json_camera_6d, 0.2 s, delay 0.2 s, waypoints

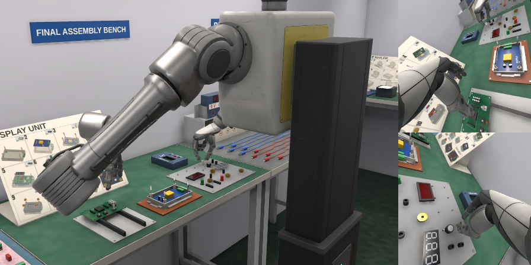R 15 102 1694, -5 96 28, -100 -3 -7, 8, tips 16 33 134, 17 67 135, 7 47 80, -11 43 71. L -272 148 1299, 0 96 28, -2 28 -96, 87, tips 10 1 134, 26 -102 135, 7 -102 136, -11 -43 71. Base. Camera 1418, 0 -96 -28
{"right": {"position": [0.015, 0.102, 1.694], "rotation": [0.057, 0.279, -0.959, -0.997, -0.033, -0.069], "gripper": 0.008, "thumb": [0.016, 0.033, 0.134], "index": [0.017, 0.067, 0.135], "middle": [0.007, 0.047, 0.080], "ring": [-0.011, 0.043, 0.071]}, "left": {"position": [-0.272, 0.148, 1.299], "rotation": [1.000, 0.002, -0.023, -0.023, 0.284, -0.959], "gripper": 0.087, "thumb": [0.010, 0.001, 0.134], "index": [0.026, -0.102, 0.135], "middle": [0.007, -0.102, 0.136], "ring": [-0.011, -0.043, 0.071]}, "base": [0.000, 0.000, 0.000]}

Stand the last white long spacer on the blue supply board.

{"right": {"position": [0.015, 0.114, 1.699], "rotation": [0.065, 0.286, -0.956, -0.997, -0.030, -0.076], "gripper": 0.002, "thumb": [0.016, 0.037, 0.134], "index": [0.017, 0.063, 0.135], "middle": [0.007, 0.048, 0.079], "ring": [-0.011, 0.043, 0.071]}, "left": {"position": [-0.273, 0.148, 1.298], "rotation": [1.000, 0.001, -0.019, -0.019, 0.284, -0.959], "gripper": 0.086, "thumb": [0.010, 0.001, 0.134], "index": [0.026, -0.102, 0.135], "middle": [0.007, -0.103, 0.136], "ring": [-0.011, -0.045, 0.070]}, "base": [0.000, 0.000, 0.000]}
